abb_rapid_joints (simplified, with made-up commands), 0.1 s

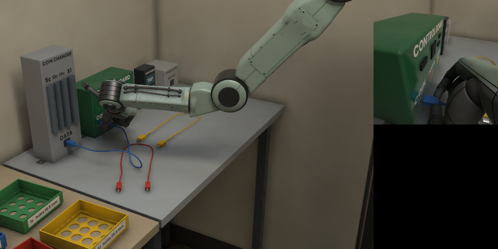R joints -8 34 57 -47 -84 127, 766 -76 37, 49 -16 -86, -28 -96 2, 3, tips 20 40 129, 24 69 132, 8 54 75, -14 52 67. Torso joints 706. Camera 46 1352 782, 27 -86 -42, -95 -30 0
MoveAbsJ [-8.0,33.7,57.2,-47.1,-83.5,126.8], v10, fine, tool0;
g_MoveTo 2.9;
Set_thumb [19.8,39.5,128.5];
Set_index [24.2,68.6,132.4];
Set_middle [8.2,54.4,75.1];
Set_ring [-13.7,52.4,66.9];
Set_torso [705.9];

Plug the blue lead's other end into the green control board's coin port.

MoveAbsJ [-7.9,34.1,56.4,-47.1,-83.3,126.9], v40, fine, tool0;
g_MoveTo 0.0;
Set_thumb [25.6,61.6,117.5];
Set_index [29.4,45.6,116.4];
Set_middle [8.2,54.3,75.2];
Set_ring [-13.7,52.3,67.0];
